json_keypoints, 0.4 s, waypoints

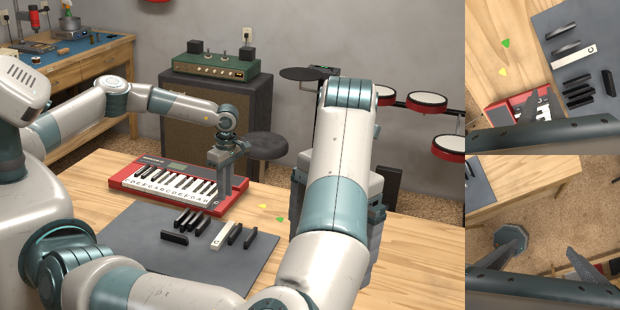R 387 -480 1272, 0 0 -100, 0 -100 0, 128. L 733 213 944, 0 0 -100, -97 -25 0, 23. Base. Camera -162 -900 1776, 57 69 -44, 78 -63 2
{"right": {"points": [387.4, -480.4, 1392.2, 387.1, -406.2, 1272.3, 387.2, -554.2, 1272.1]}, "left": {"points": [732.6, 212.6, 1063.7, 711.7, 207.6, 943.6, 753.7, 218.3, 943.7]}, "base": [0.0, 0.0, 0.000]}

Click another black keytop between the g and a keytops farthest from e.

{"right": {"points": [387.2, -480.4, 1392.1, 387.0, -406.3, 1272.2, 387.0, -554.3, 1272.0]}, "left": {"points": [711.7, 168.1, 1063.8, 698.9, 150.4, 943.9, 723.7, 185.9, 943.8]}}
